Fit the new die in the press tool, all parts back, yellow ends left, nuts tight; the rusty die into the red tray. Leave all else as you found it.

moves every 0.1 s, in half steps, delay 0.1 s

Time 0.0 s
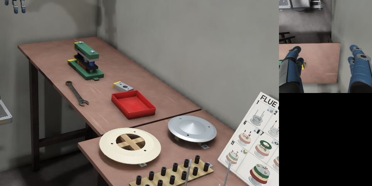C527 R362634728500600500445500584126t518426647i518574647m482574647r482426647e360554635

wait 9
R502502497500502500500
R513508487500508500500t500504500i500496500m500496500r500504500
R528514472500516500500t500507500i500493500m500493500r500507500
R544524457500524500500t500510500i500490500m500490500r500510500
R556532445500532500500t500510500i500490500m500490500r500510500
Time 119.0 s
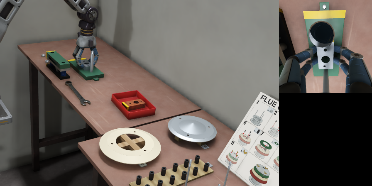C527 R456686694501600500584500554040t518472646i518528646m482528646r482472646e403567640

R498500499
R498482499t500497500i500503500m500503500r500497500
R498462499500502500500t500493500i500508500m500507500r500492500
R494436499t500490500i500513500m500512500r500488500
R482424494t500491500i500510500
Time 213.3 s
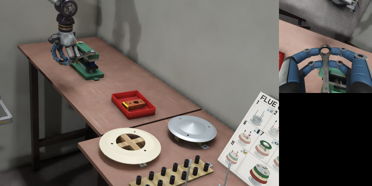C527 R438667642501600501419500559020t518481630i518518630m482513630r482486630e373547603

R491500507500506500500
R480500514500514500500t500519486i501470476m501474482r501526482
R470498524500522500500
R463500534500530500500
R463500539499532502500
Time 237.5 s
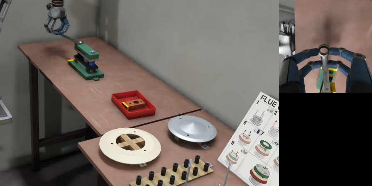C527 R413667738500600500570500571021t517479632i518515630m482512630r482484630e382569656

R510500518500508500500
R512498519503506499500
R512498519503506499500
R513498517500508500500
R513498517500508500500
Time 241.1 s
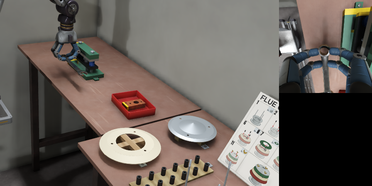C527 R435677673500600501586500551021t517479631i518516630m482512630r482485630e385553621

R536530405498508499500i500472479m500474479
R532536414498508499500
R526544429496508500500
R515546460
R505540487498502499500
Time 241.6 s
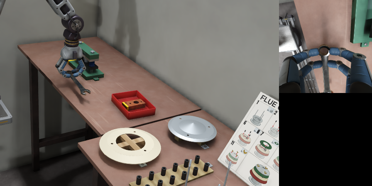C527 R444685650499600501589500545021t517479631i518516630m482512630r482485630e392553615

R501532498
R500526500t501516491i500478485m500479485r500523486
R499522502t501506497i500491496m500492496r500509496
R499518502t500499500i500499500m500499500r500501500
R498510499i500500501m500501500r500499500
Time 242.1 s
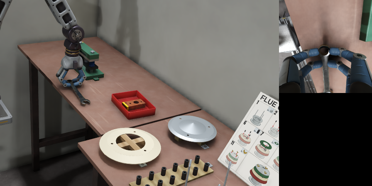C527 R445695647499600500590500544021t518479631i518516630m482512631r482485630e398556618

Rt500499500i500501500
R500502500t500499499m500501500r500499500
Rt500497500i500502499m500503500r500497500
Rt500493499i500508499m500510500r500491500
Rt500491499i500512499m500518499r500486500
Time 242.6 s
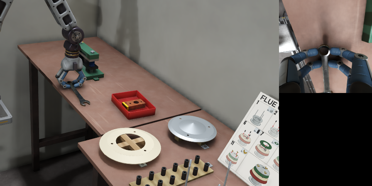C527 R445697647500600500590500544027t517475632i518518631m482515631r482482630e399557618

Rt501495499i500510500m500513500r500490500
Rt501499500i500505500m500507500
R500496500t501502500r500499500
R500478500t500502500
R498454499t500502500
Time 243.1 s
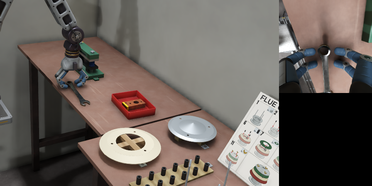C527 R445696647500600500590500544043t518470631i518529630m482529630r482471630e399557618

R491426495
R485406491
R479400488
R477406484
R480426486
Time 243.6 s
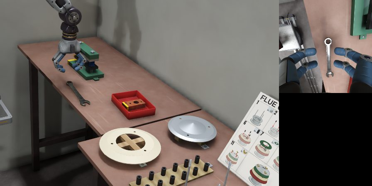C527 R441673644500600500590500544041t518471631i518529630m482529630r482471630e383550608

R486452492
R493478496
R498492499
hold
hold
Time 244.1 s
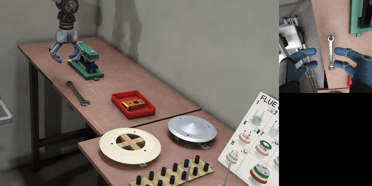C527 R439664643500600500590500544041t518471631i518529630m482529630r482471630e373547602

hold
hold
hold
hold
hold
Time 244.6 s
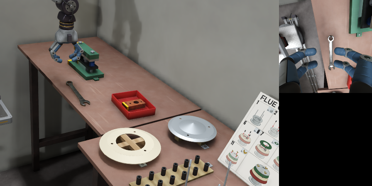C527 R439664643500600500590500544041t518471631i518529630m482529630r482471630e373547602

hold
hold
hold
hold
hold
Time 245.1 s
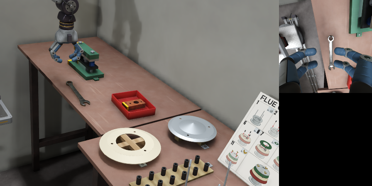C527 R439664643500600500590500544041t518471631i518529630m482529630r482471630e373547602

done
